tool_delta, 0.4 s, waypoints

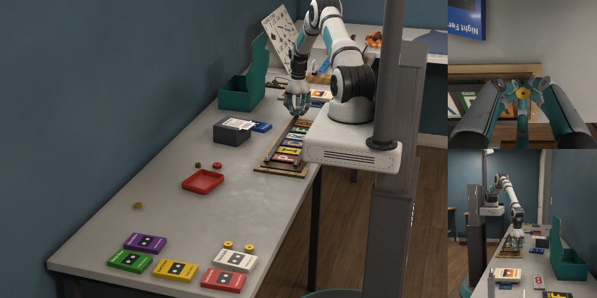R 294 1022 2586, 0 100 -1, 96 0 26, 21, tips 0 -17 147, 17 -6 147, 11 15 146, -11 16 147, -16 -5 146. Base. Camera 1078, 0 42 91, 100 1 0

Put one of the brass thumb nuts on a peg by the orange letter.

R500501501500501597485t501513493i483510489m488484489r514487489l516502491 B500499500
